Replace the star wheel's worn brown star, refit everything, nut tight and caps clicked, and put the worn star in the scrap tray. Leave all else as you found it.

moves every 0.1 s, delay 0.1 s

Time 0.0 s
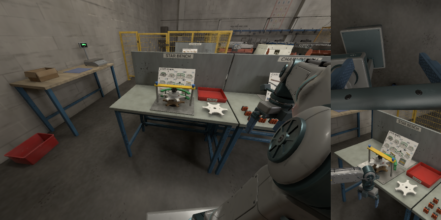C534 R600580332499600500600501506110e544524265

hold
R500498500
R500493500e500493500
R500486500e500485500
R500479500e500480500
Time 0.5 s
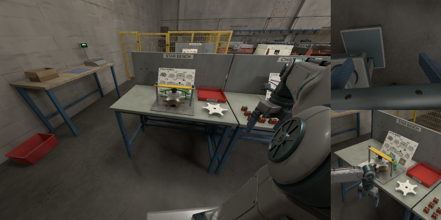C534 R600579332499600500600501506110e544525265

R500475500e500479500
R500475500e500479500
R500478500e500479500
R500480500e500479500
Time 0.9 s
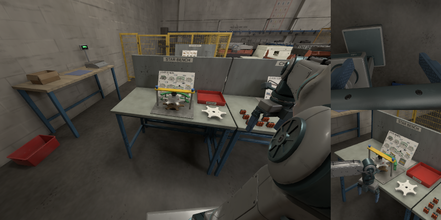C534 R600578332499600500600501506110e544524265

R500478500e500479500
R500478500e500479500
R500480500e500479500
R500480500e500479500
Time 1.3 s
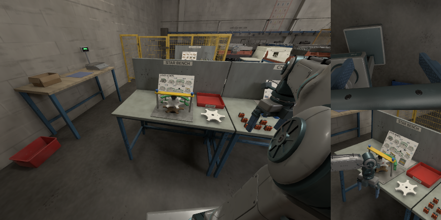C534 R599578332499600500600501506110e544524265

R500479500e500479500
R500479500e500479500
R500483500e500479500
R500489500e500482500
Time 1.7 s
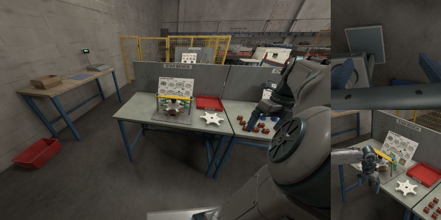C534 R599579332499600500600501506110e544524265

R500496500
hold
hold
hold
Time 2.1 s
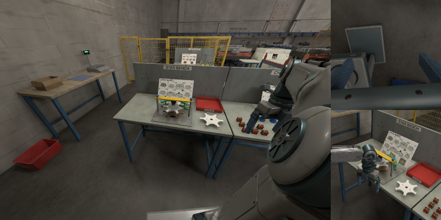C534 R599580332499600500600501506110e544524265

hold
B501500500
B506500499
B515500496
B525500494
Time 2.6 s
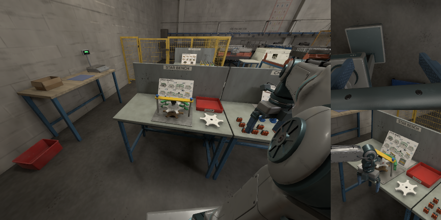C534 R599580333499600500600501506110e544524267

B534500491
B543500489
B550499487
B556499486
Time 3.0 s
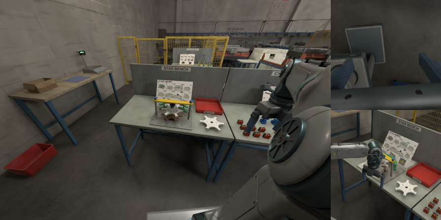C534 R599580332499600500600501506110e544524265

B561499486
B566499486
B569499484
B570499484
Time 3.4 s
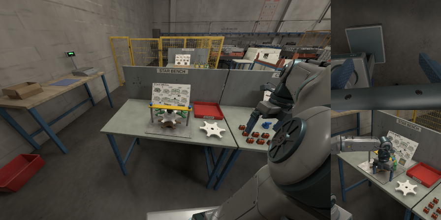C534 R599580332499600500600501506110e544524265

B570499484
B569499484
B566499484
B562499485
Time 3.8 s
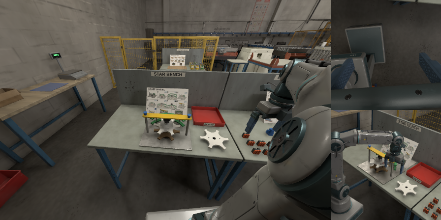C534 R599580332499600500600501506110e544524268

B557499487
B551499489
B543499491
B535500492
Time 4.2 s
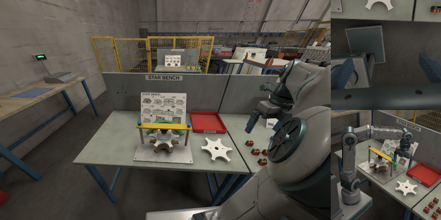C534 R599580332499600500600501506110e544524264

B526500495
B517500497
hold
hold
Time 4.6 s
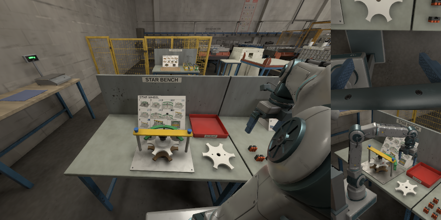C534 R599580332499600500600501506110e544524265

hold
hold
hold
R493503505500502500460
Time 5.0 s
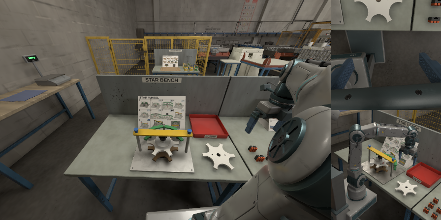C534 R599580332499600500600501506110e544524265

R484508512500504500460
R472514521500505500460
R464518527500507500476
R459519529500508500500
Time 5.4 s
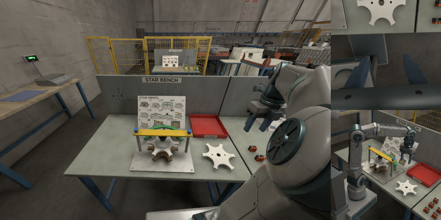C534 R591584339499600500600501500046e543524266

R458520530500509500500
R458520530501509500500
R459520530501509500500
R459520530500508500500
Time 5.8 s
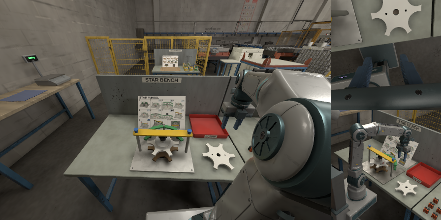C534 R571594353500600500599500484046e540524272

R459521530500508501500
R459521530501509501500
R459520530501509500500
R459520530500508500500
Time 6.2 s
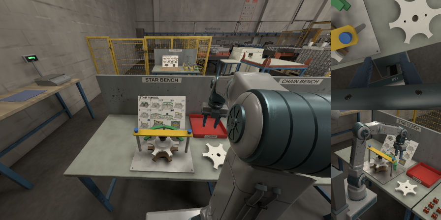C534 R554603366500600500596500471046e535525283

R460519528500508500500
R469515522501507500500
R479510515501504501500
R490505508
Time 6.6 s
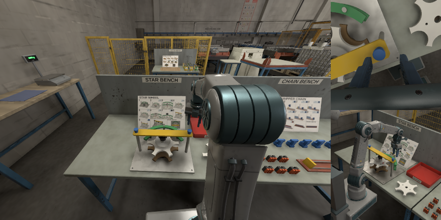C534 R540610376500600500593500462046e530527292

hold
R500500499500500500500
hold
hold
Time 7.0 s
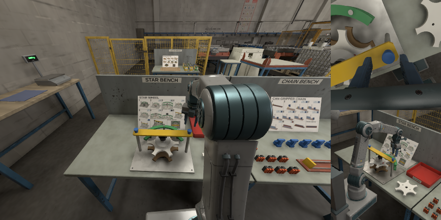C534 R539610377500600500593500462046e530527293

R500504495
R500510490
R499516491500501500500
R499521495
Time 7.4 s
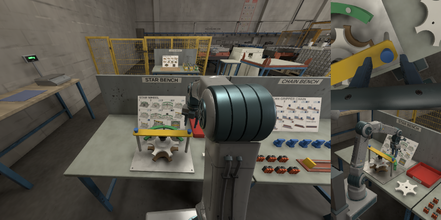C534 R539614374500600500592500462046e530527291

R500521499
R500518500
R500514500
R500511499
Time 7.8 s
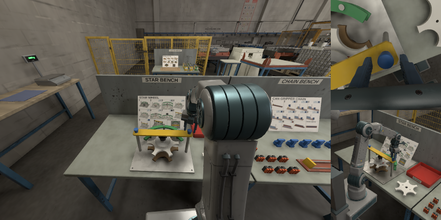C534 R539622373500600500592500461046e529528294

R500506500
hold
hold
R500499500500500500468
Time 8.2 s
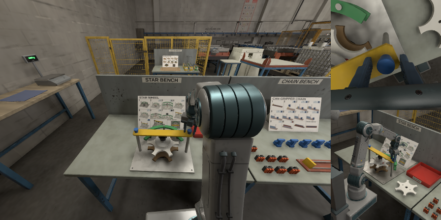C534 R539624373500600500592500461046e529528294

hold
hold
hold
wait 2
R500490500
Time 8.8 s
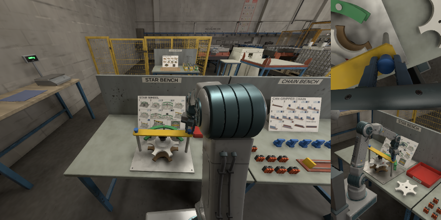C534 R539623373500600500592500461026e529528294

R500480500
R500472499
R497474498
R484486494
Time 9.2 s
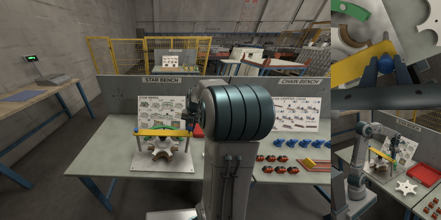C534 R539615373500600500592500461025e530527290

R469501488
R458510485
R453514483
R451516482
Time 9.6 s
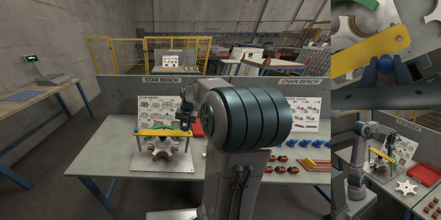C534 R525615368500600500592500461025e529526286

R450516483
R450516485
R450517486
R450518487
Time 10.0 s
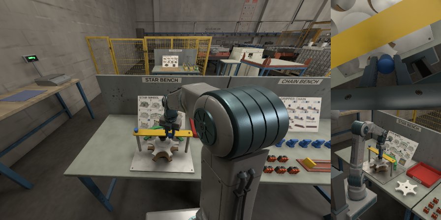C534 R501623361500600500592499461025e525526286

R450518489e478505506
R449518491
R448518492
R449519495
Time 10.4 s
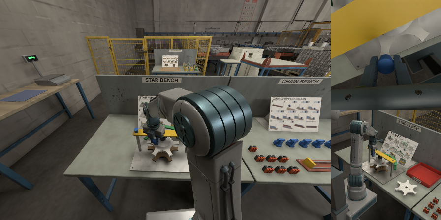C534 R479631357501600500592499461025e514529290

R449519497
R449520499
R449521500
R450522502
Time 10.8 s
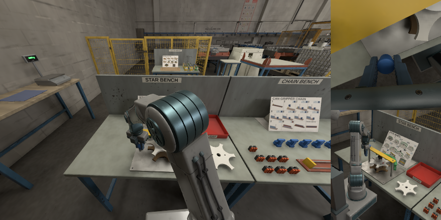C534 R457640356501600500592499461025e501535296

R450522504
R452523506
R453525506
R454528507500500501500
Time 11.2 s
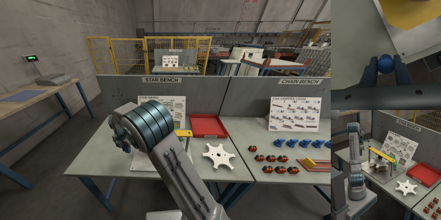C534 R436650359501600500592499461025e486547302

R456531508
R461535508
R468537506
R481533504
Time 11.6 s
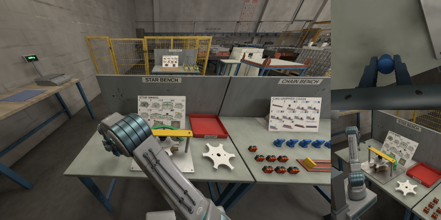C534 R420663361501600499592499461025e473562309

R492526502
R499517501
R501511501
R501506500
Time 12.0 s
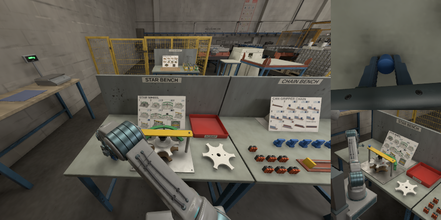C534 R416673362500600500592500461025e470567311

R501504500
hold
hold
R500500500
hold
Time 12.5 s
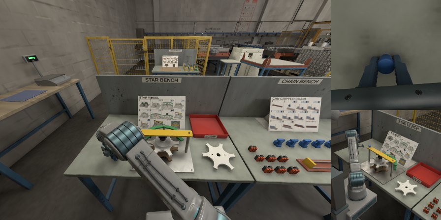C534 R416673362500600500592500461025e470567311

hold
hold
R500500500500500500515
hold
hold
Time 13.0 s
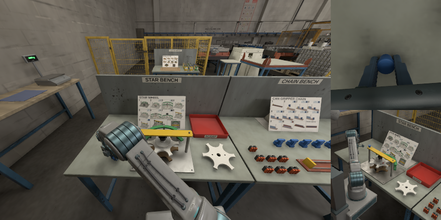C534 R416673362500600500592500461040e470567311

hold
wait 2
R501492500
R502481500
R504466501500504500500
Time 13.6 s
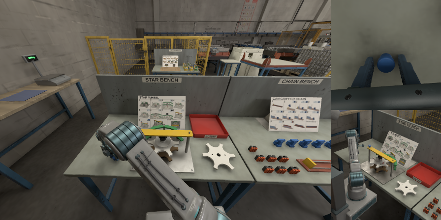C534 R417668362500600500592500461040e471565310

R506455502500508500500
R512450505500510500500
R520450507500512500506
R527452510500514500500
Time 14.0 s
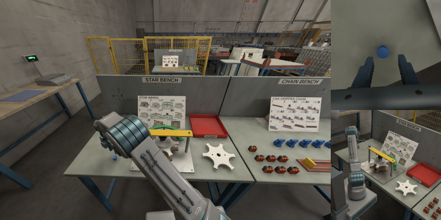C534 R423647364500600500584500446046e478555306

R530454512500514500500
R533456513500513500500
R536459514499513499500
R537460514499513499500
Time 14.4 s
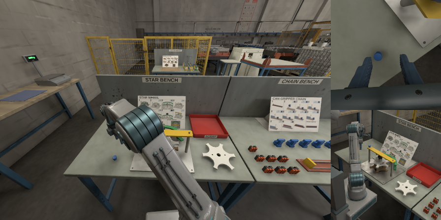C534 R436630369500600500574500432046e488546303

R537460514500513500500
R537461514500513500500
R536462514500513500500
R528470511500510499500
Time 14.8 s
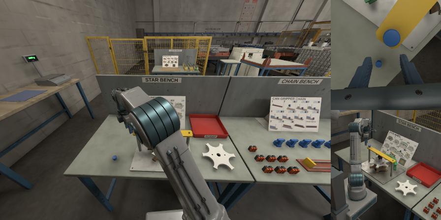C534 R451613375499600500559501419046e497539301

R519480507500507499500
R509490504
R503497502500501500500
hold
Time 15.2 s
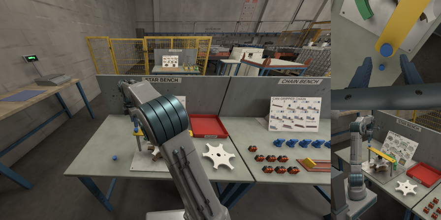C534 R456608377500600500554500416046e499538301

hold
R500507499
R500515498
R500522499
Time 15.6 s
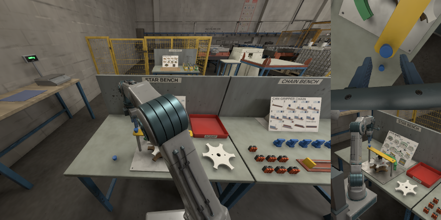C534 R457611377500600500554500416046e499538301

R500524499
R500522500
R500519500
R500515500
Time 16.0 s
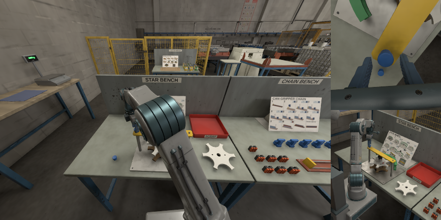C534 R457620377500600500554500416046e498539302

R500511500
hold
hold
hold
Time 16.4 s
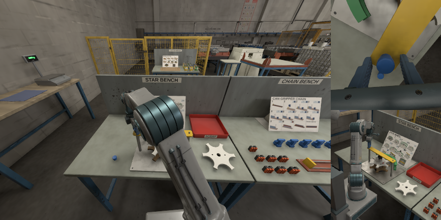C534 R457623377500600500554500416046e497540303

R500500500500500500468
hold
hold
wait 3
R501490499
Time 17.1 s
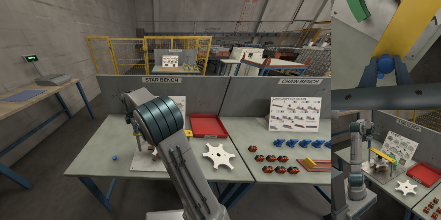C534 R456623377500600500554500416026e497540303

R501480499
R500470499
R498472499
R491488495
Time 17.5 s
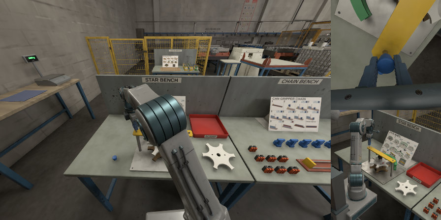C534 R456613376500600500554500416025e499538301

R484506490
R476524485
R472536482
R471543481
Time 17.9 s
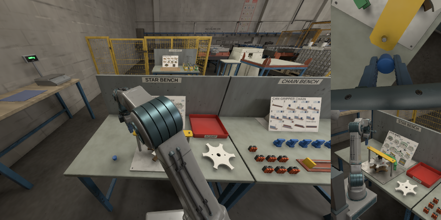C534 R445624370500600500554500416025e494540300

R473544482
R476546484
R479548486
R483550489e477518503
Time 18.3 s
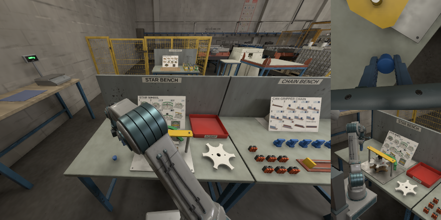C534 R435644363500600500554500416025e486546301

R486551492
R490551494
R494549496
R497540498500500501500
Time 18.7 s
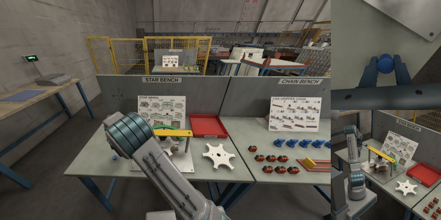C534 R432663361501600500554500416025e477555304

R500529499
R501519500
R500512500
R500506500
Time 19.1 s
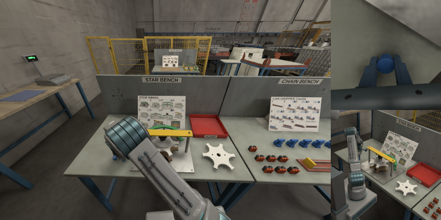C534 R431673361500600500554500416025e474559307

hold
hold
R500500500
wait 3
R500500500500500500515
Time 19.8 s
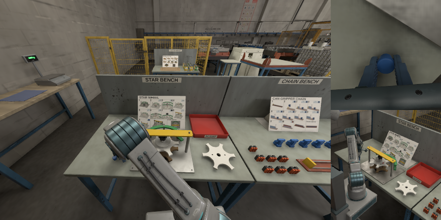C534 R431673361500600500554500416028e474559307

hold
hold
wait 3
R501490500
R501478500500501500500
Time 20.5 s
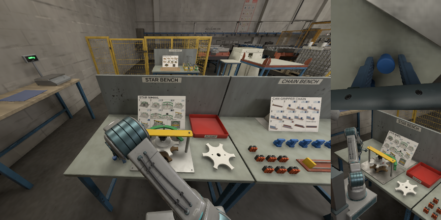C534 R431673361500600500554500416040e474559306

R501464500500503500500
R502454500500505500527
R505448501500507500500
R508445502500508500500
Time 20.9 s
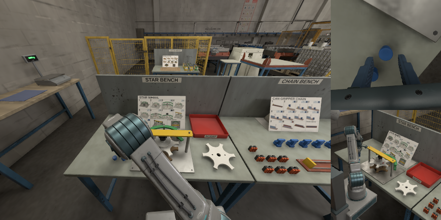C534 R432656361500600500549500413058e480550301

R512445503500509500500
R516447503500509499500
R522449505500509499500
R528452507500509500500
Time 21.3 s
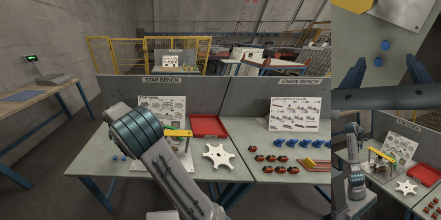C534 R439630362500600501535501406067e489542296

R535458508500509500500
R541464509499509500500
R547472510499509499500
R551479512500509499500
